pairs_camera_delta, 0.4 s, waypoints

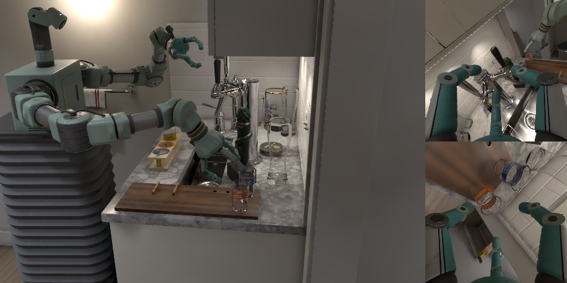R 59 83 1218, 63 69 35, 77 -62 -15, 90, tips 0 -53 147, 46 26 147, -46 27 147. L -67 -324 1545, 65 45 -61, -75 26 -61, 61, tips 0 38 147, 33 -19 147, -33 -19 146. Base. Camera 678, -2 -93 -37

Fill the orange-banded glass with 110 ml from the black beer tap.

R: position x=+6 y=+40 z=+17 rotation rx=-0.5 ry=+0.4 rz=+0.2 grip=-1 thumb thumb_x=+0 thumb_y=+0 thumb_z=+0 index index_x=+0 index_y=+0 index_z=+0 middle middle_x=+0 middle_y=+0 middle_z=+0 | L: position x=+0 y=+0 z=+0 grip=-1 thumb thumb_x=+0 thumb_y=+0 thumb_z=+0 index index_x=+1 index_y=+0 index_z=+0 middle middle_x=+0 middle_y=+0 middle_z=+0 | base forward=+0 left=+0 turn_left=+0.0
